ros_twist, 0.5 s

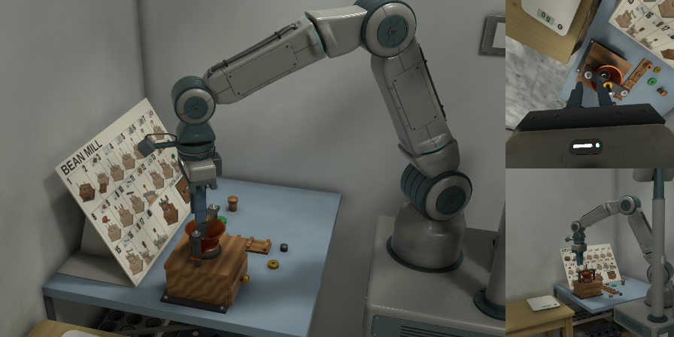R 499 235 209, 0 0 -100, 55 -84 0, 26. Camera 169 1090 767, 23 -86 -46, -97 -26 1

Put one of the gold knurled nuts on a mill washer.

twist: {linear: {x: -0.099, y: -0.126, z: -0.019}, angular: {x: 0.01, y: 0.00, z: 0.39}}
gripper: {position: 0.031}
